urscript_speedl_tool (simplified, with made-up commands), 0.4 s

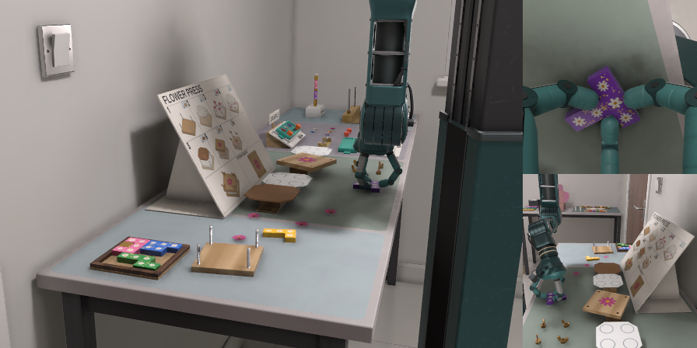R 289 443 1420, 3 100 -1, 32 -2 -95, 27, tips 0 -21 136, 21 12 136, -17 10 136. Base. Camera 449, 0 28 96, 100 -1 0

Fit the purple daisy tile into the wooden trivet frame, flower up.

speedl(in_tool([-0.019, 0.003, -0.169, 0.34, 0.16, -0.27]), a=5)
rq_move(234)
set_thumb([0.000, 0.005, -0.004])
set_index([-0.005, -0.005, -0.005])
set_middle([0.005, -0.003, -0.005])
set_base([0.000, 0.000, 0.000])
